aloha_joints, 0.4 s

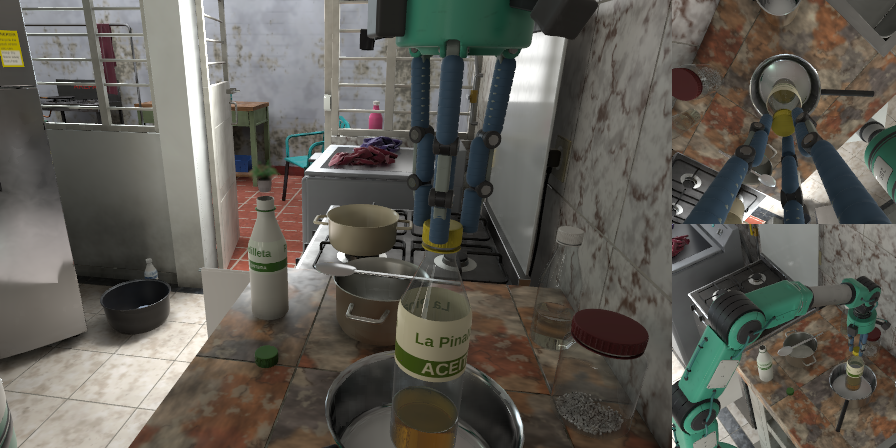R joints 43 9 22 86 0 63 -166, 541 -469 292, 0 0 -100, -83 -55 0, 32. Torso joints 151. Camera 244 -719 423, 55 76 -34, 81 -58 1
[0.742, 0.153, 0.392, 1.507, -0.001, 1.093, -2.897, 0.25, 0.151]

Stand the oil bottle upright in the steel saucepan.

[0.742, 0.169, 0.424, 1.527, -0.002, 1.026, -2.896, 0.42, 0.151]
